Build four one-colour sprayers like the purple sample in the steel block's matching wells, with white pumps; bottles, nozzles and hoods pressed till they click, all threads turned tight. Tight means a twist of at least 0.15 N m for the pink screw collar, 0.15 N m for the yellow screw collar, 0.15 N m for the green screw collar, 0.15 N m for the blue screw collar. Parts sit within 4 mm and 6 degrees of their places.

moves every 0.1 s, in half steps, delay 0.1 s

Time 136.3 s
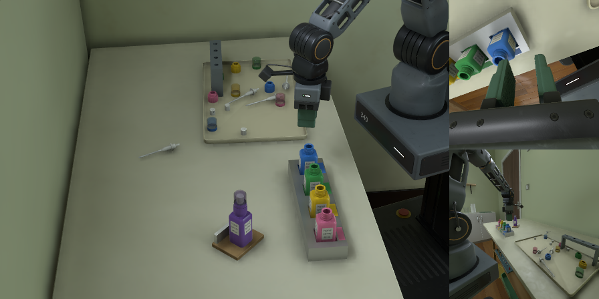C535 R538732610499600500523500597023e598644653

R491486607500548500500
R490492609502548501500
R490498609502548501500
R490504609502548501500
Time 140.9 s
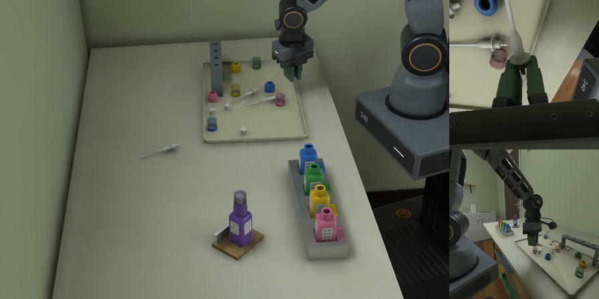C535 R537749685503599512586492551010e597642669

R506480448510436486500
R507482446512434487500
R509482444513436485500
R512484443513436485500
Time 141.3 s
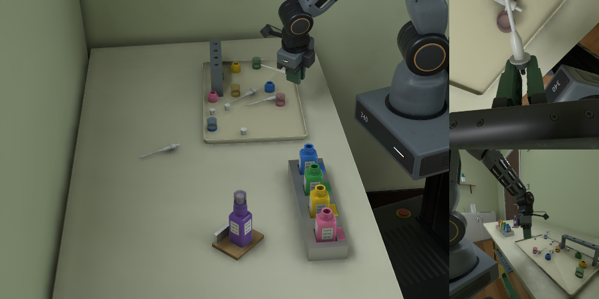C535 R538744674504597522551479583010e601642666

R512484443514436485500
R514484444514436485500
R515484444515438483500
R517486445517438484500
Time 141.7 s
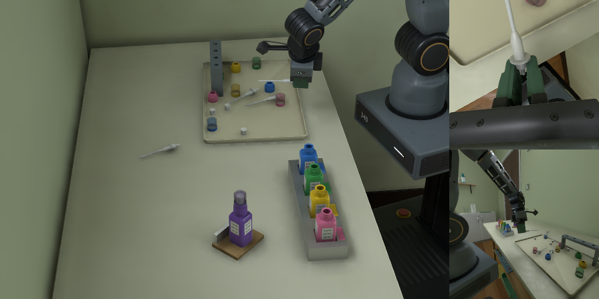C535 R540740661501594534505466594010e603641663

R518486443518438486500
R519484445518438486500
R521484448521438485500
R522484450523438486500
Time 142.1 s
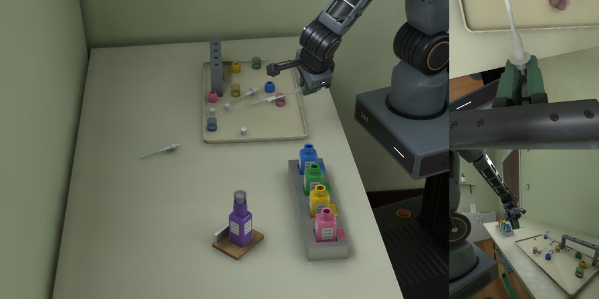C535 R544737650493589545460456580010e605641661

R522482450524438488500
R523480454524440488500
R522480456527442487500
R522480458530442488500
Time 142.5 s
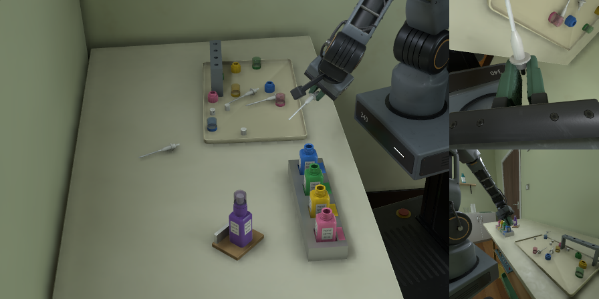C535 R548733639478582553426451545010e607641659

R518478457532442488500
R511476445534442491500
R501476428535444493500
R494476409537446496500
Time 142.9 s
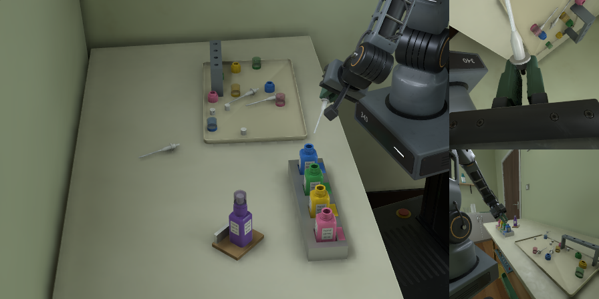C535 R552728629461571558412453498010e608641656

R491474396538446496500
R491472390538450498500
R494472386537454502500
R498474387534458503500
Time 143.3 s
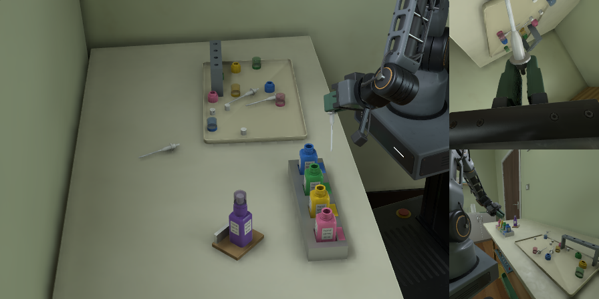C535 R550723608441557557420464453010e606645643

R500474386534462505500
R502474387531466507500
R505476385531470509500
R509476386529474508500
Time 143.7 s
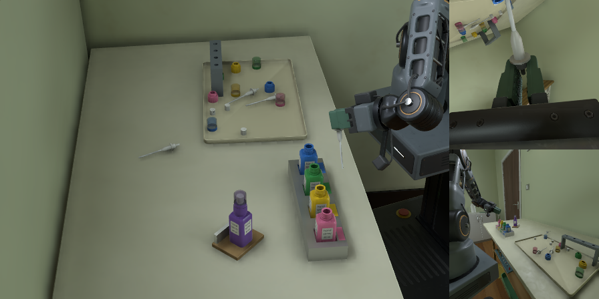C535 R550717584424542550438478425010e606651628

R511476387526478509500
R513478387523482513500
R514480388523484515500
R514484388519488514500
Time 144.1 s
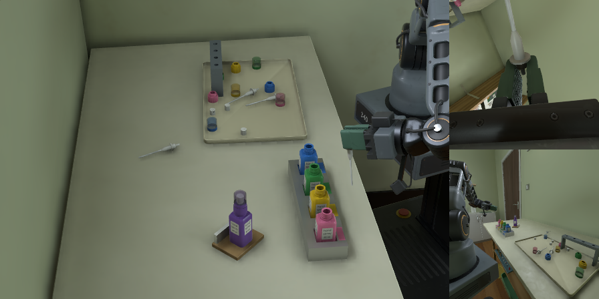C535 R552712560414527544452491413010e607663613

R512488396515492514500
R499494427511498511500
R487498463510502509500
R484498489
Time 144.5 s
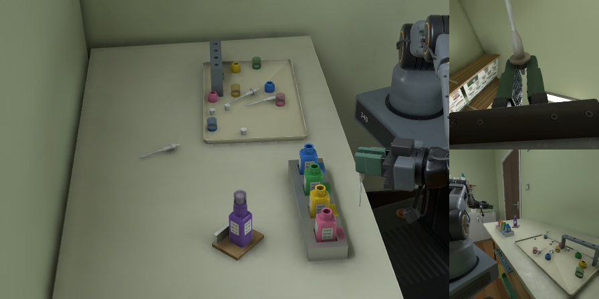C535 R554709539410514542458498409010e609680599

R492500498503502503500
hold
R498500499500500500500
R496500501
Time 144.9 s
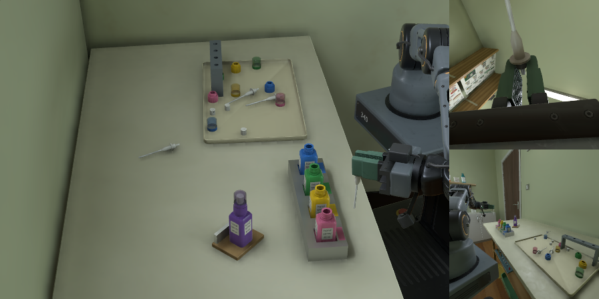C535 R552709537410510543456500410010e608684597

R483500508
R469502514
R459502520
R457504521
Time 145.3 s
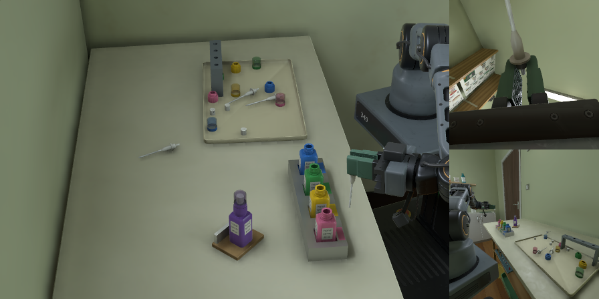C535 R549709539410510543457500410010e606683598

R461506520498500499500
R467512516
R478516511
R488522505
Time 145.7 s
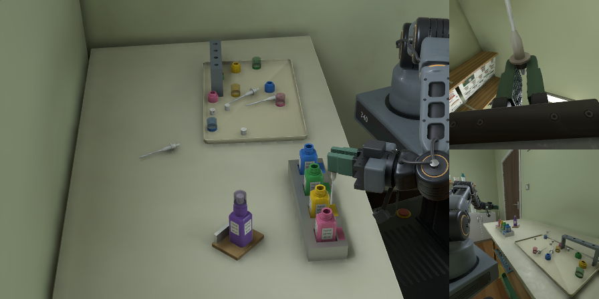C535 R541711543410511543457499410010e602680600

R495532503
R500544500
R500558500
R500566500
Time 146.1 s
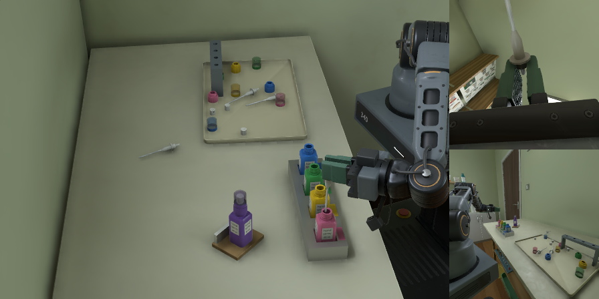C535 R539718544410511543456500410010e601682599

R500558500
R500544500
R502536501
R500532500
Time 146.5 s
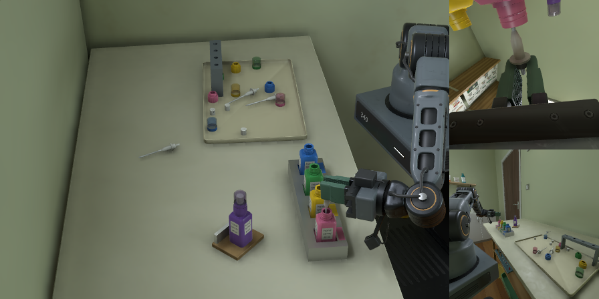C535 R539730544410511543456500410010e601688596

R500530500
R499528502
R499518504
R499508504
